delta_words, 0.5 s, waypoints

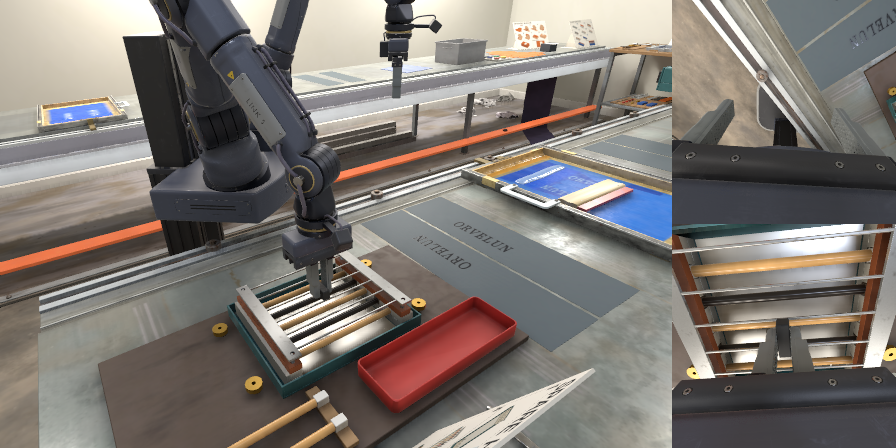R -41 455 599, 0 100 0, -83 0 -55, 13. L 150 213 1111, 0 100 0, -13 0 -99, 110. Base. Camera 544, -1 48 88, 100 3 0

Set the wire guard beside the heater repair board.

R left 1 up 28 away 1 tipaway 0 close 13 L right 0 tipaway 0 B500500500
